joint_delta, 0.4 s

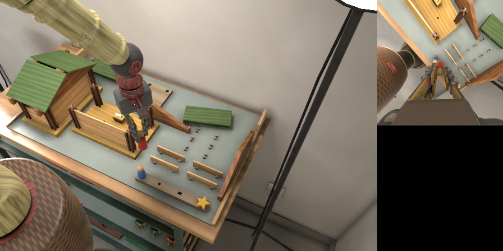R joints 7 -3 38 111 -1 33 -77, 445 -49 249, 0 -1 -100, 94 -33 1, 19. Torso joints 378. Base. Camera 95 -572 1025, 47 43 -77, 68 -73 0

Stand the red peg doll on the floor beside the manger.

R421503498496505503863481 B500500500
